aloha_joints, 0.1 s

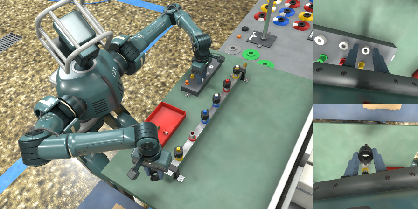R joints 133 32 -123 84 -54 88 -64, 494 -197 155, 0 0 -100, -97 -25 0, 31. L joints 136 79 -126 119 -79 94 -142, 358 363 46, -1 0 -100, 1 -100 0, 34. Torso joints 247. Base. Camera 828 -512 986, -44 50 -74, 82 56 -11
[2.369, 1.379, -2.199, 2.076, -1.371, 1.649, -2.470, 0.31, 2.330, 0.558, -2.153, 1.465, -0.939, 1.538, -1.123, 0.28, 0.247, 0.000, 0.000, 0.000]

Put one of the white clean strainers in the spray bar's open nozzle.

[2.369, 1.379, -2.198, 2.076, -1.370, 1.649, -2.470, 0.14, 2.330, 0.558, -2.153, 1.465, -0.939, 1.538, -1.123, 0.00, 0.247, 0.000, 0.000, 0.000]
